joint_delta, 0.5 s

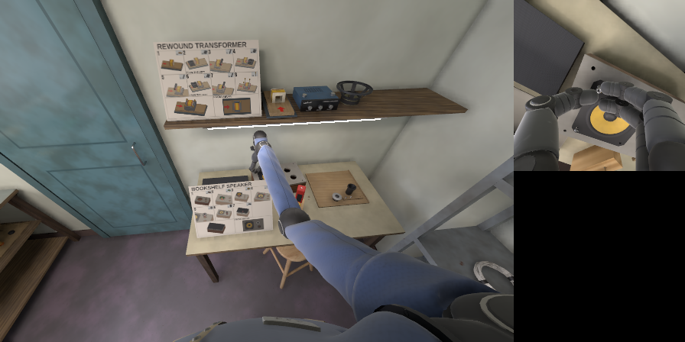R joints 39 -5 -8 59 4 -98 65, 974 -108 900, 1 0 -100, 50 -86 1, 1, tips 0 -13 159, 15 11 160, -15 10 160. Torso joints 934. Base. Head -5 45. Camera 140 -11 1751, 70 -7 -71, -10 -100 0

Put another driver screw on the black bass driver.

R496501501498500506499499t500501500i500499500m500500500 B500500500
